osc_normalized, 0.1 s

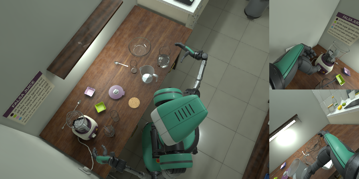R -106 -651 248, 96 14 -26, 17 -98 8, 96, tips 15 -36 107, 21 129 107, 4 130 108, -13 130 104, -31 125 83. L 527 78 304, 29 -79 -54, -94 -34 0, 38, tips 15 -20 124, 21 -73 126, 4 -74 126, -13 -74 122, -28 -76 110. Base. Camera 237 266 1794, 1 -37 -93, -100 6 -4

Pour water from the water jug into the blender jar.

[-0.040, -0.046, -0.129, 0.032, -0.060, -0.062, -1.00, 0.000, 0.000, 0.000, 0.000, 0.000, 0.000, 0.000, 0.000, 0.000, 0.000, 0.000, 0.000, 0.000, 0.000, 0.000, 0.000, 0.000, 0.000, 0.000, 0.000, 0.000, 0.20, 0.000, 0.000, 0.000, 0.000, 0.000, 0.000, 0.000, 0.000, 0.000, 0.000, 0.000, 0.000, 0.000, 0.000, 0.000, 0.000, 0.000, 0.000]
